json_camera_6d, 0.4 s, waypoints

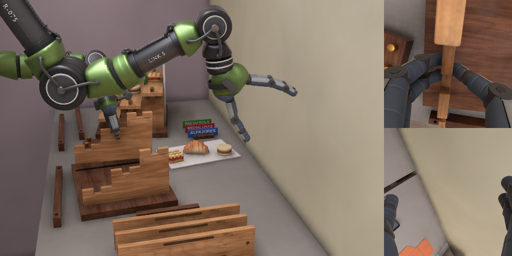R 169 -34 1115, 76 60 25, 65 -71 -27, 126, tips 0 -75 146, 12 74 147, -12 74 147. L -248 19 1622, 19 87 46, 31 39 -87, 6, tips 0 11 144, 12 -12 146, -12 -12 146. Base. Camera 753, 0 -93 -37
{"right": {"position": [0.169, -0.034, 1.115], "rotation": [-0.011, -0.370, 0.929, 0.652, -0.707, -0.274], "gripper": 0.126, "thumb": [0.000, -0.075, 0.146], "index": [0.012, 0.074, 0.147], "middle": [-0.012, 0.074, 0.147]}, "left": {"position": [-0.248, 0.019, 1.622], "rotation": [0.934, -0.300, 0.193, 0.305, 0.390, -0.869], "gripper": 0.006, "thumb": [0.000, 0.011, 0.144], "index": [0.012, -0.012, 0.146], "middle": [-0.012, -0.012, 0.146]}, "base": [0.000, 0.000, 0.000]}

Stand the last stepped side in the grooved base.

{"right": {"position": [0.169, -0.034, 1.115], "rotation": [-0.011, -0.371, 0.929, 0.653, -0.706, -0.274], "gripper": 0.126, "thumb": [0.000, -0.075, 0.146], "index": [0.012, 0.074, 0.147], "middle": [-0.012, 0.074, 0.147]}, "left": {"position": [-0.250, 0.027, 1.627], "rotation": [0.934, -0.301, 0.192, 0.305, 0.395, -0.866], "gripper": 0.000, "thumb": [0.000, -0.008, 0.135], "index": [0.012, 0.006, 0.138], "middle": [-0.012, 0.005, 0.139]}, "base": [0.000, 0.000, 0.000]}
